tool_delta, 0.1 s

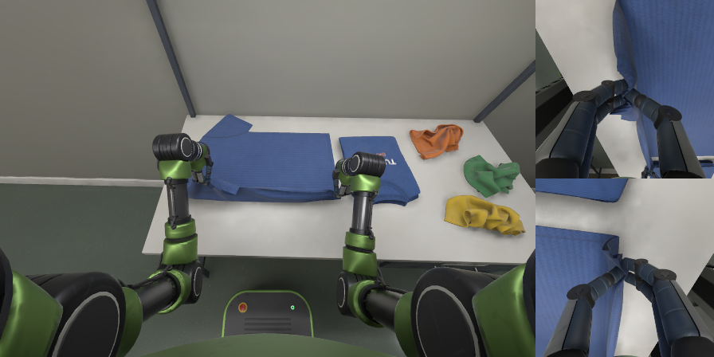R 270 740 412, 0 99 -12, 20 -12 -97, 0, tips 0 -9 145, 12 4 147, -12 5 147. L -218 658 418, 0 100 -7, 32 7 95, 0, tips 0 8 145, 12 -4 146, -12 -4 146. Base. Head 0 57. Camera 1622, 0 84 54, 100 0 0

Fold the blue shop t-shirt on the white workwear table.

R503486497492498500500t500528483i500477487m500476486 L510532498505499500500t500472483i500523487m500521488 B500500500
